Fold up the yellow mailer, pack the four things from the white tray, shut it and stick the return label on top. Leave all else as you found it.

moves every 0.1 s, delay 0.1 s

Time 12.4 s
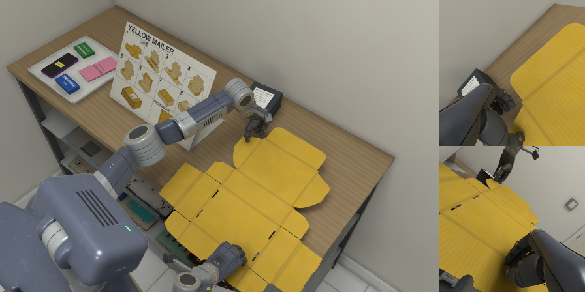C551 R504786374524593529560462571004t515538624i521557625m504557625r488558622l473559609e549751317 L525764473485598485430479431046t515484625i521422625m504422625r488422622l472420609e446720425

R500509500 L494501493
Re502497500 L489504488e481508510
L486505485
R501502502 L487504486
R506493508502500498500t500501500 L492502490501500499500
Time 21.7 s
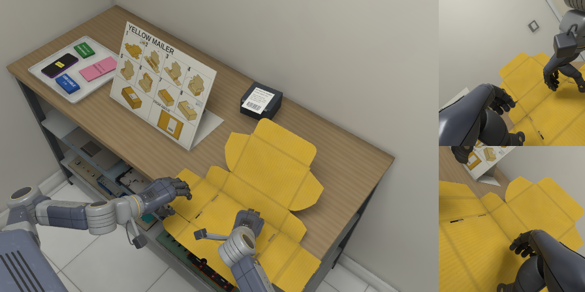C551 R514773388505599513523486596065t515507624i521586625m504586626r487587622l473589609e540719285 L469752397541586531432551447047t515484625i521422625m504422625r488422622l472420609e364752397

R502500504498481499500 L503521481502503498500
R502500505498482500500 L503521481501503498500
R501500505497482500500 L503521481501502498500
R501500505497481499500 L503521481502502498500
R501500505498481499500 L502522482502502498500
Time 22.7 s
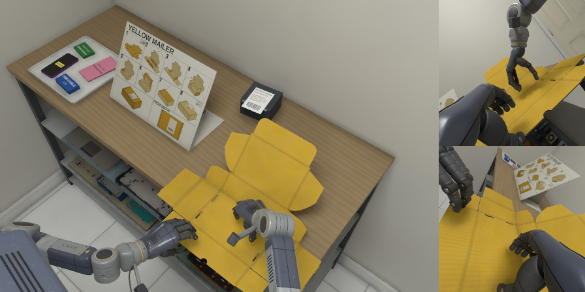C551 R515774393500600505458496590065t515507624i521586625m504586626r487587622l473589609e538724292 L473775381551579534434561457047t515484625i521422625m504422625r488422622l472420609e357769380

R501502505498482499500 L503521504503501496500
R504511508498485500500e488505523 L506514507
R507521510499490500500e488506524 L508506510501500499500
R506524507499495499500e490509517 L509501512
R503520503500498499500 L508499511
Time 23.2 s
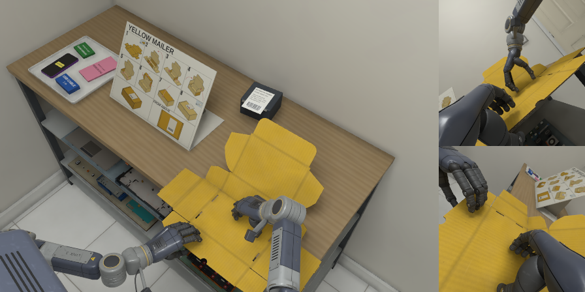C551 R518781398499600500432500574065t515507624i521586625m504586626r487587622l473589609e532727303 L477785384556574537437567460047t515484625i521422625m504422625r488422622l472420609e355771375

R501511500 L505498505
hold
hold
Rm499502500
hold
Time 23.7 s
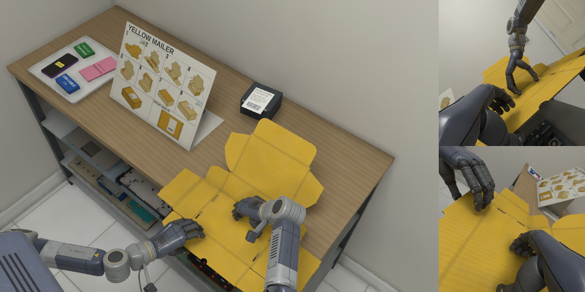C551 R518782399500600501432499573065t515506624i521586625m504585625r487587622l473589609e531729306 L478784386556574537437567460047t515484625i521422625m504422625r488422622l472420609e357772376

Rt499502501m499503501 L501501500
Rm500503501
L501500500
Rt499502500
Rm500504501
Rt499503500
L501493501
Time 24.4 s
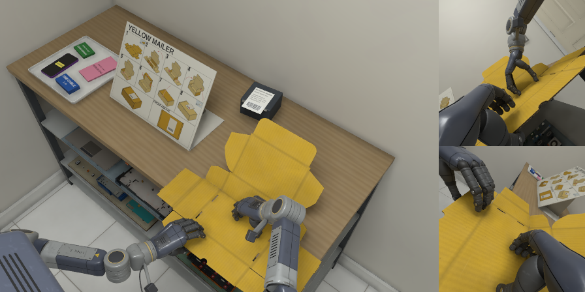C551 R518782399500600500432500573065t516506625i521587625m504586625r487587622l473589609e531729306 L479784387556574537437567460047t515484625i521422625m504422625r488422622l472420609e357772376

Rt498503500 L502480502499500500500
Ri500500501 L504470506498499502500
Rm500504502 L508466511497499505500e522485528
L514469515497500506500e528478534
L519475520497501506500t499495499e529475534
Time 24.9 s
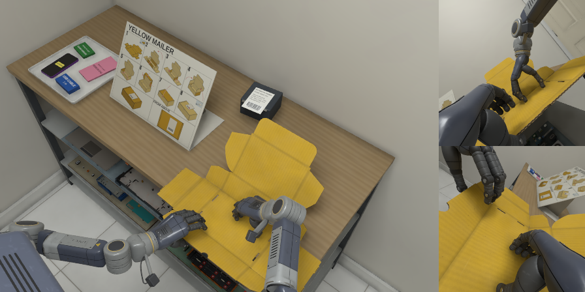C551 R518782399500600501432499573065t516507624i521587626m504587625r487587622l473589609e531729306 L480774389553577535435563457051t516488625i521422625m504422625r488422622l472420609e362769383

Ri500499500 L521483525496500506500t500492499e526475530
Rt497502500 L522491529497500505500t500489499e522477523
Ri500499499 L521502532498500504500t500487499e515482515
L518512532498499503500t500487499e510489509
L514519528t499487499e506497503
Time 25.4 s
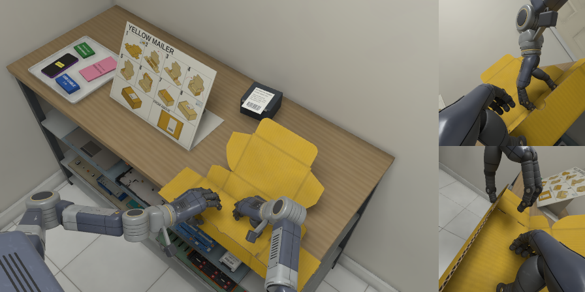C551 R518782399500600501432499573064t516508624i521586626m503587626r487587622l473589609e531729305 L491767402545585529429553455052t516489624i521422625m504422625r488422622l472420609e375756397

Rt497501500m501503501 L509523522t498488499
Rt497501500 L503515510t498490500
L497501498500500502500t498494500
Rm502501500 L491491486499500502500t498498501
Rt501500500 L485488474499500501500t499500501e496499500
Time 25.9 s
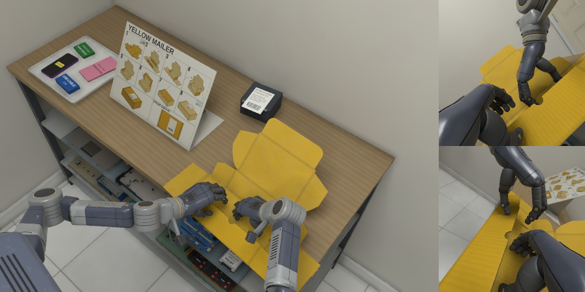C551 R518782399500600502432499573064t513508624i521586625m503588625r487587622l473589609e531729305 L494771408543586528428551453040t515477624i521422625m504422625r488422622l472420609e377754399

Rt500501501 L476494474499499501500t500501501e488502497
Rt500501501m501501501 L468504483499499502500t501503500
Rt501501501 L462509500499500503500t501504500
L460507517t501505500
Rt501500500m501500501 L461505526e450485487
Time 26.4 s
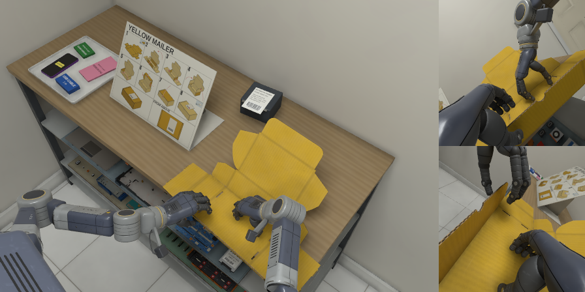C551 R518782399501600501432500573065t513508625i521586625m504588625r487587622l473589609e531729306 L480769399540588526426548452043t514480624i521422625m504422625r488422622l472420609e366755396

Rt502500500 L466503525e456482488
L476502517e470486490
L490501507e487493496
Le498498500
Rt503501500 L501501499
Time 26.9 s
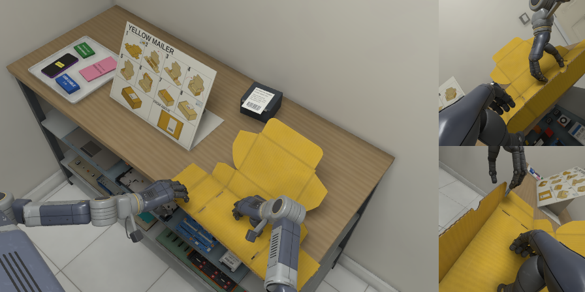C551 R518782399500600501432500573065t514507624i521586625m504587625r487587622l473589609e531729306 L465771409540588526426547452046t515483624i521422625m504422625r488422622l472420609e347749390

hold
R500512496 L507499495500501499500
R500515496m500500502 L519496487501503498500
R500517496t503501501 L529494480502504498500e529509512
L535493477502505498500e536508514
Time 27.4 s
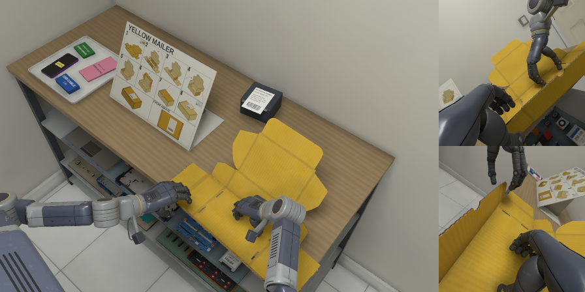C551 R518782399500600501432499573065t514506624i521586625m504587625r487587622l473589609e531729306 L469770407541587525426548454046t515483624i521422625m504422625r488422622l472420609e351751391

Rt504502501 L537493484501504498500e537506513
L535492499500502498500e534499513
Rt504503500 L530496512500501499500t500501500
Rm500502501 L526502519
L523510522
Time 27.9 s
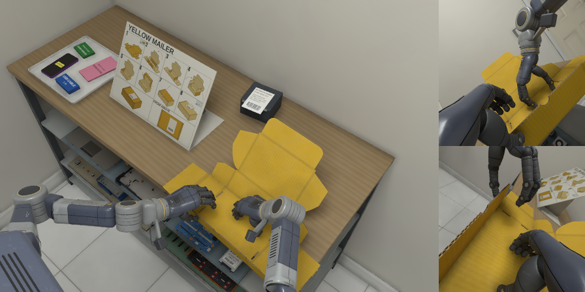C551 R518782400501600502432499573065t514506624i521586625m504586625r487587622l473589609e530729306 L487767403545586524424551459048t514485625i521422625m504422625r488422622l472420609e369751399

Rt505504501 L520518520t501498500
L515523516
L510525511t501498500e505511495
Rt506504501 L507526509t502496500e503511495
L507524508t502496501
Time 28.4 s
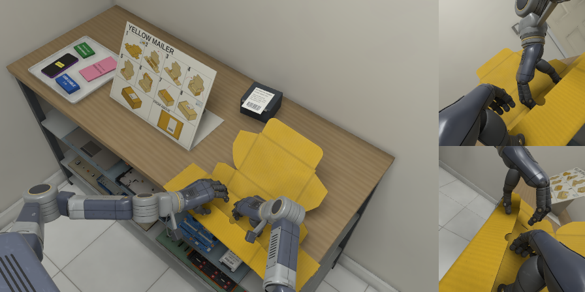C551 R518782399501600502432500573065t513507624i521586625m503587625r487587622l473589609e530729306 L495771410545586524424551460049t514486624i521422625m504422625r488422622l472420609e375752400

Rt509503501 Lt503498501
Lt504499502
Rt510503501 Lt505499502
Rt511503501 L504513507t506500502
R502515499m502500501 L499499502
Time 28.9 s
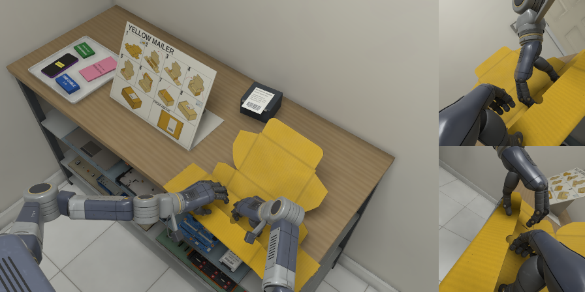C551 R518782399502600502432500573065t512507624i521586625m503587625r487587622l473589609e530729306 L495772410544586524424550460046t512483623i521422625m504422625r488422622l472420609e376751400

Rt512503500 L493489494t506501502
R501515497 L484484484t505501501e483501496
L473488480e475501493
Rm499501502 L464500484500500500500t501500500
L461508497499500502500t498500500
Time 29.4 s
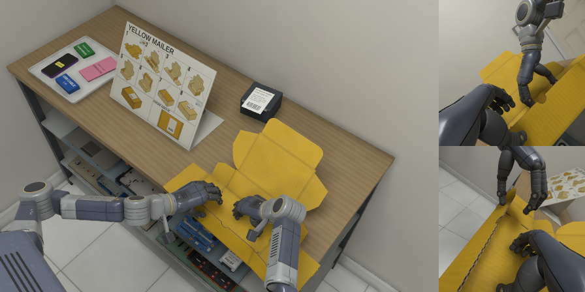C551 R518782400501600501431500572065t516507624i521586625m506587625r487587622l473589609e530729306 L488767405545586524424551459047t519484625i521422625m504422625r488422622l472420609e369751400

Rm498500502 L463510516498501503500t496500499
L467509526
Rm498500501 L472508526499500502500e468477494
Rm498501501 L481505518
Rm498501501 L491502509t499500500
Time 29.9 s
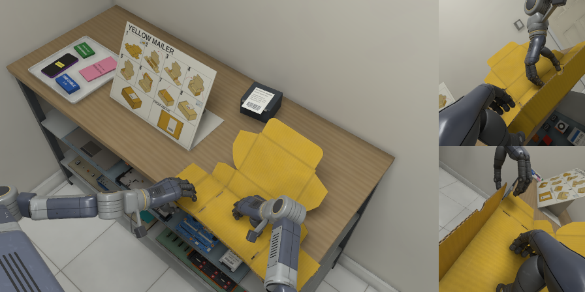C551 R518782399500600502431499572065t516506624i521586625m505586625r487587622l473589609e530729306 L469772412542588523422548459047t516484624i521422625m504422625r488422622l472420609e349745394

Rm498501501
Rt508504500
Rt507504501m498501502
R501514496 L508498505499500501500
R501512496t507505501m498501502 L519495515499500502500
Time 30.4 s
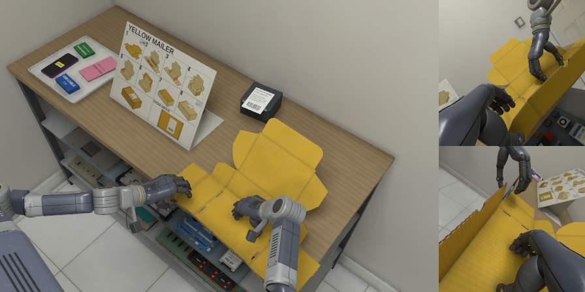C551 R518782399500600501431499572065t516506624i521586625m504586625r487587622l473589609e530729306 L467772414541588522422547459047t515484624i521422625m504422625r488422622l472420609e346742393

Rm498502501 L530494519498500504500
R501512497 L539494515497499507500e546473529
L542496506495497510500e555471527
L541500495493495512500e559476520
L534504486492493513500t502498500e558483512
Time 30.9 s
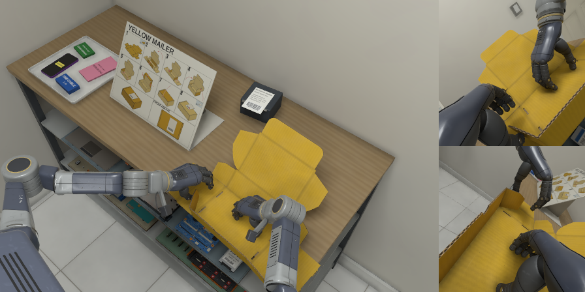C551 R518782399500600501431499572065t516507625i521586625m504586625r487587622l473589609e530729306 L484770421529594517418533453048t514486624i521422625m504422625r488422622l472420609e366730406

Rt506504500 L525507481492492513500e552487506
L516508479492491512500e543490502
Rm499502501 L509509477493491511500t502498500e533493500
Rt505504500 L501505490497494505500
L494496513502499498500
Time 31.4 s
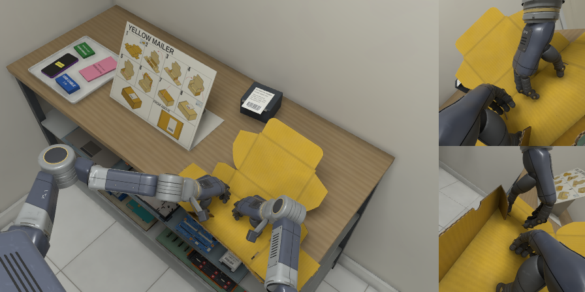C551 R518782399500600501431499572064t516507624i521586625m503587625r487587622l473589609e530729306 L494774410506600505421508439046t515483624i521422625m504422625r488422622l472420609e392723409

L483491531505502493500t501500500
L472493536506501492500t501501500e457504499
Rt504503500 L470497540503497496500t500501500e464499498
Rt504503500m500501501 L477501545498493503500t499501500
Rm500501501 L490503549494491508500
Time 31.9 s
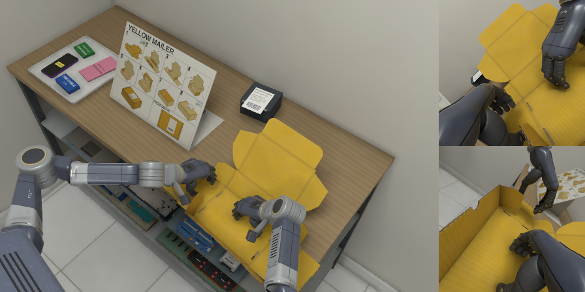C551 R518782399500600501431499572065t516507624i521586625m503587625r487587622l473589609e531729306 L483771428514598511424518437046t516483624i521422625m504422625r488422622l472420609e377723409

L502501550492491509500
L513506545493493507500e537494502
L522519534496497505500
Rt503503501 L524519515498499503500
L520506492
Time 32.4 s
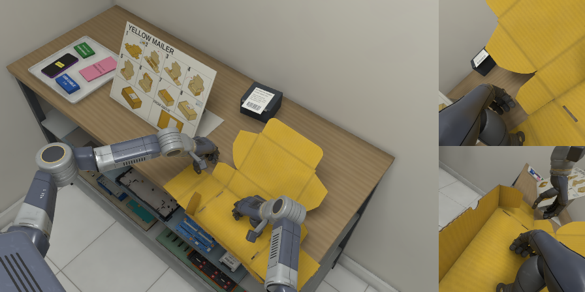C551 R518782399500600501431499573065t516507624i521586625m504587625r487587622l473589609e531729306 L487777451500600500431500428046t515484624i521422625m504422625r488422622l472420609e391721410

L511491475502500498500
L499483465505500496500
L495484462507500494500e479492502
Rt502503500 L502489459507500493500e487494501
L514496460506501494500i501501500e503499500
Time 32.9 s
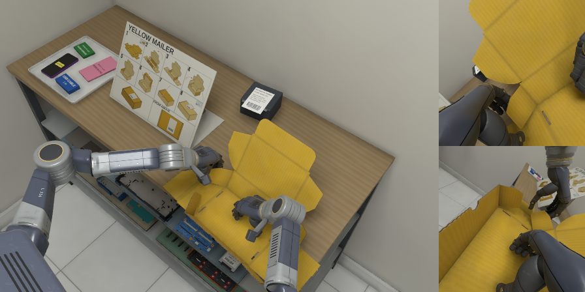C551 R518782399500600501431500573065t516507625i521586625m504587625r487587622l473589609e531729306 L490771436507600507431510428047t515484624i520421625m504422625r488422622l472420609e390720410

L524504466504501496500i501502500e521506498
Rm501501502 L529509475502500498500e527506497
L528512485
L520511494
hold
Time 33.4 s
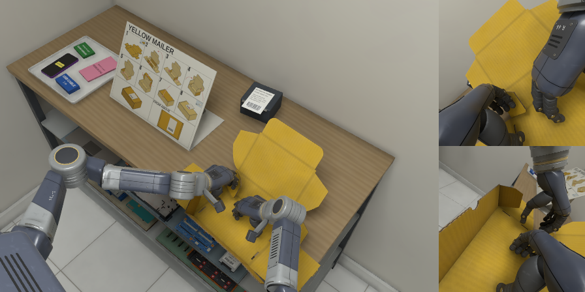C551 R518782399500600501432499573065t516507624i521586625m504587625r487587622l473589609e531729306 L502774422512598513432517429046t515484624i521424625m504422625r488422622l472420609e399721409

Rt501503501 L501501500i500499501
hold
L500500500
R503509494498502500500t500505500i500494500m500495500r500495500l500495500 L496494505t500508500i500490500m500492500r500492500l500492500
R507504489499506500500t499508500 L487483514t500509500i500487499m500491500r500491500l501493500
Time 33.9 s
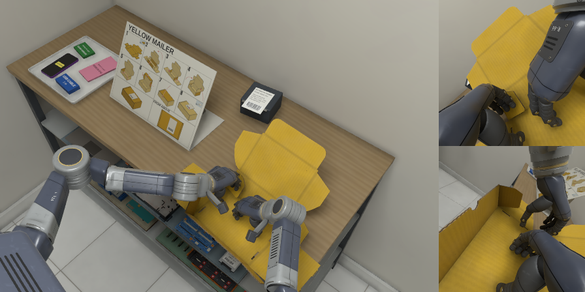C551 R518782399500600501432499573064t516508625i521586625m504587626r487587622l473589609e531729306 L503775422512598513432517429046t515484624i521423626m504422625r488422622l472419609e401722408

R512498484499511500500t500503499i500494500r500495500l499495500 L485474522499502502500i500488499l501496500
R515490480499514500500t500503500i500496501r500495500l499495500e513493474 L493470524498505503500i500492499l500499500
R516483480500515500500i500497500m500495499e513487473 L500475514498510503500i500499500l500499500
R514482480501515500500t500507500i500497500m500498499l500498500 L501488497498515503500i500503500l500498500
R512485482502514500500t502520497i500490499m500494499 L500499486498517503500i500505500
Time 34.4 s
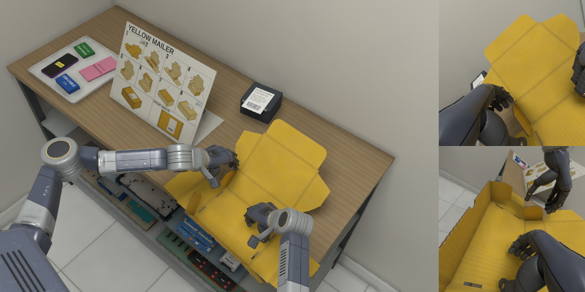C551 R525777391500600500450500586049t515516625i521578625m504580625r487579622l472580609e537726294 L500762432509599509424512436066t515493624i521409625m504413625r488413622l473412609e395716409

R509488485503514500500t500503500i500498500m500499500 L500502483499518503500
R508492486504514501500t500493500i500503500m500499500 L500503482499519503500
R506494486505513501500 L500502482498519503500e501502500
R505495486506513500500e504494475 L500501482498519503500e502503500
R505494487506513500500 L500501482499519503500
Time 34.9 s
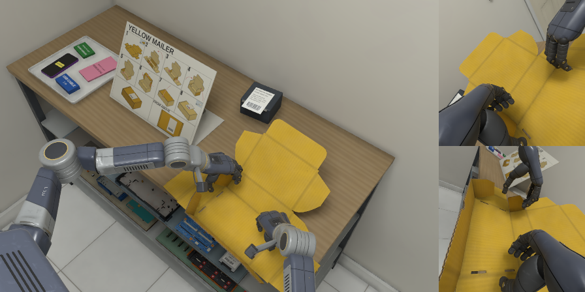C551 R530772384500600508474493596046t515517624i521577625m504578625r487578622l472580609e541723279 L500763422505600503406506466064t515493624i521414625m504413625r488413622l473411609e394718410

R505495487505513500500 L500502482499518503500
R505495487505513500500 L500503483499518503500
R505495487505513500500 L501505486499519503500
R504495487506513501500 L502509490499519502500
R504495487506513501500e499494482 L504512493499519501500
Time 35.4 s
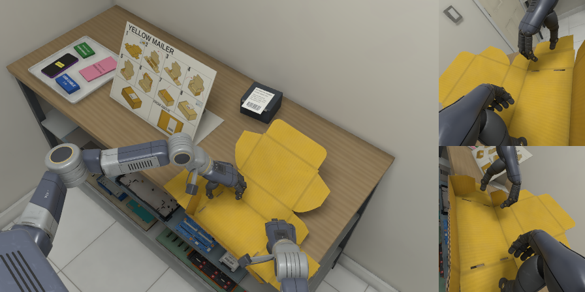C551 R533769377503598517498483598047t515516624i521577625m504578625r487578622l472580609e542719266 L501765414500600501400500501064t515493624i521414625m504413625r488413622l473411609e397722409

R505494487505514500500e499493484 L504514495500519500500e510508496
R504495487505514500500e498499485 L505514496500519500500e517510495
R504495488505513501500 L505514496500519500500e519514493
R502498485506513500500 L505515495500519500500e522511493
R498501481507512499500 L505515496501519500500
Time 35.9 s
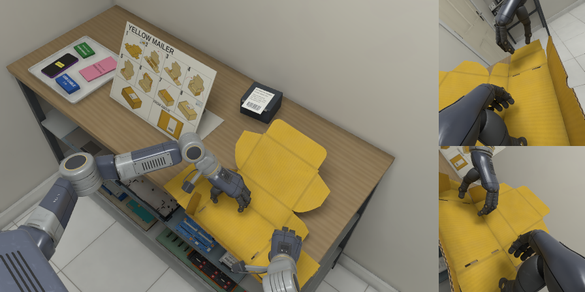C551 R537767371508596526523473593047t515516624i521577625m504578625r487578622l472580609e541718256 L504773411500600500407500536064t515493624i521414625m504413625r488413622l473411609e405728407

R491506475508511498500 L504515496500517500500
R485512469508510497500 L504515497500514499500
R482515468508508497500 L502516498500510499500
R483513472507506497500e472542471 L500518499
R488509482505504497500e478527481 L499515500
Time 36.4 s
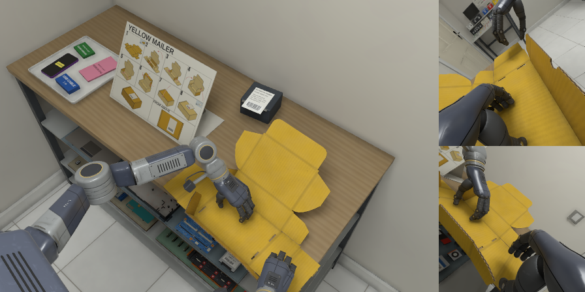C551 R531772356517591539538458582047t515516624i521577625m504578625r487578622l472580609e532740240 L506782410500600500419501559064t515493624i521414625m504414625r488413622l473411609e414732403

R494504493e490512493 L498512501501500501500
Re499502500
hold
L497512501m500498501
Lt499498500
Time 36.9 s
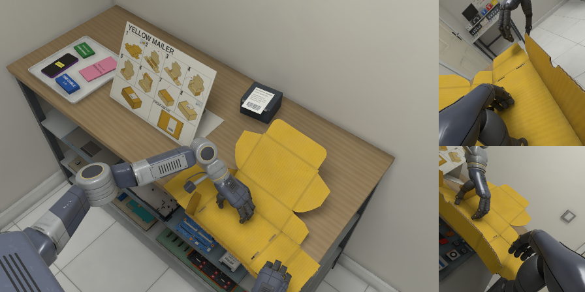C551 R529773353520589541539454580047t515516624i521577625m504578625r487578622l472580609e526748234 L507782410501600500419500559065t516494624i521414625m504415625r488413622l473411609e416732402

Li500500501
Lt499497501
Lm500497502
R501500502
Lt499497500m500497501
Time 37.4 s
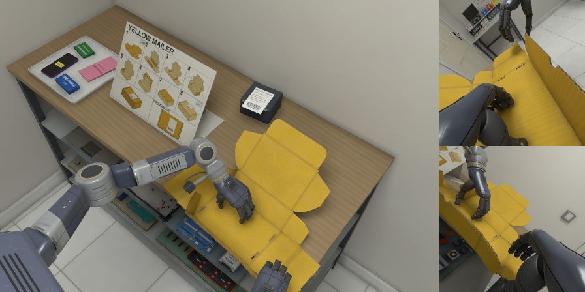C551 R529773353520589541539454580047t515516624i521577625m504578625r487578622l472580609e527748235 L506782410501600500419500559065t515494625i521414626m504414625r488413622l473411609e415732402

Lt499499500i500499500m500498501
Lt500495500i500502500m500501500
Lt500490500i500505500m500502500
R498500503
R492498513501500500500 L497511501t500491500i500504500m500501500
R488496525 Lt500493500i500503500
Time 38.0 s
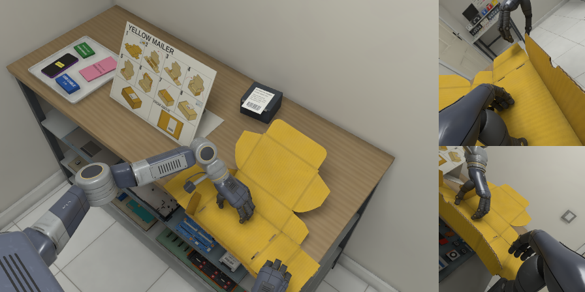C551 R529773354520589541539454580047t515516624i521577625m504578625r487578622l472580609e527748235 L506782410501600500419500559065t515494625i521414626m504415625r488413622l473411609e415732402

R498492534498501500500 L497510501t500494500
R509488539496501501500e524483548 Lt500495500i500502500
R507488543495501503500t500501500e523476553 Lt500496500m500500501
R497491544494503504500e516480559 Lt500497500i500501500
R484498539492507505500t501503500e507487564 Lm500499500
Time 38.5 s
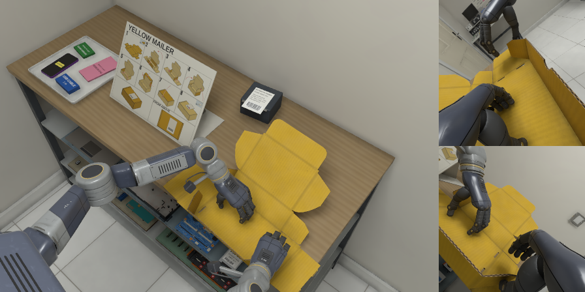C551 R529769374517592535542461582049t514514624i521577625m504578625r487578622l472580609e536744258 L507782410501600500419500559065t515494624i521414625m504415625r488413622l473411609e415732402

R475505532490511505500e499492565 L497510501t500498500
R472510521491511505500t502504500
R477510510493509504500
R500501498497504502500t503502501
R524492489501499499500t502500501 Li500501500
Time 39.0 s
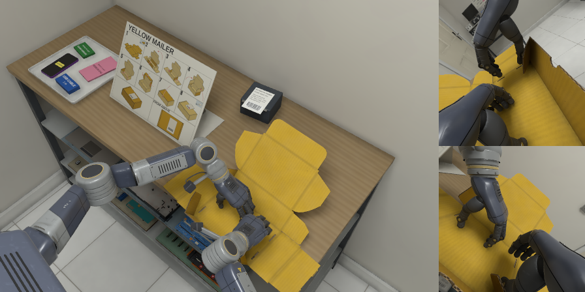C551 R518772385513597518557477579045t515518624i521577625m504578625r487578622l472580609e535741287 L506782410500600500419500559065t515494624i521413625m504414625r488413622l473411609e415732402

R537492479502499499500e508496464
R541498473499501501500t500498500e507495462
R546504479494505504500t499498499e505493476
R550507491490508508500e504489495
R552504502490508509500t499499500e503485511
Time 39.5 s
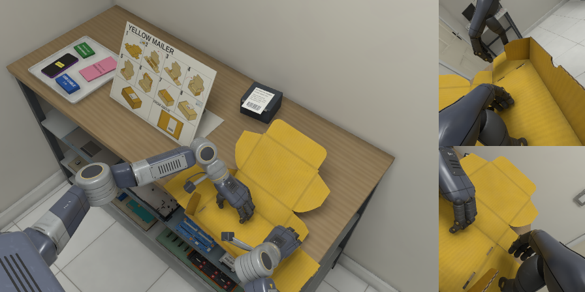C551 R539771375511598514561483577046t516516624i521577625m504578625r487578622l472580609e539739272 L506782410500600500419500559065t515494624i521414625m504414624r488413622l473411609e415733402

R550501510492508507500e502485521
R540513518494505505500e498494527
R527525523496502503500e495501530 Lm500499501
R505518524498501501500
R485502520
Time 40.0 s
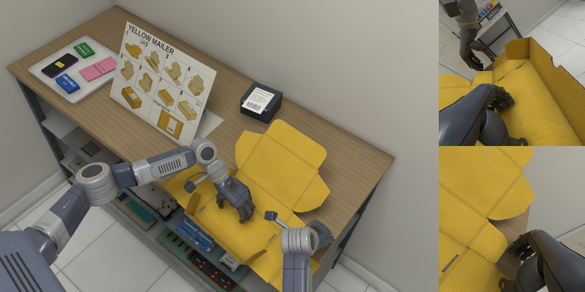C551 R560778382500600500569500572047t515516625i521577625m504578625r487578622l472580609e538734283 L507782410500600500419500559065t516494624i521414625m504414625r488413622l473411609e415732402

R472487508502500497500
R466479496505500495500
R461481497507500493500
R459489506507500493500e499501503
R461498518505499495500e495501518
